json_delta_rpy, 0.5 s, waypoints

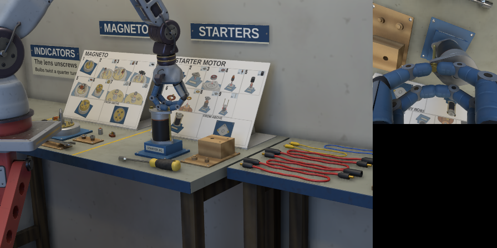R 628 -365 149, 10 -2 -99, 17 99 -1, 6, tips 18 -11 130, 18 11 131, -18 5 129, -18 -5 129. Base. Camera -1269 -725 573, 96 16 -24, 15 -99 -4

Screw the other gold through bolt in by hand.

{"arm": {"position": {"x": -7.2, "y": -12.6, "z": -0.3}, "rotation": {"roll": 0.1, "pitch": 0.0, "yaw": -44.6}, "grip": 0.00, "thumb": {"thumb_x": -0.2, "thumb_y": 18.2, "thumb_z": -12.9}, "index": {"index_x": 0.0, "index_y": -29.8, "index_z": -24.2}, "middle": {"middle_x": 0.0, "middle_y": -24.9, "middle_z": -20.1}, "ring": {"ring_x": 0.0, "ring_y": 23.5, "ring_z": -19.8}}, "base": {"forward": -0.1, "left": -0.1, "turn_left": 0.0}}
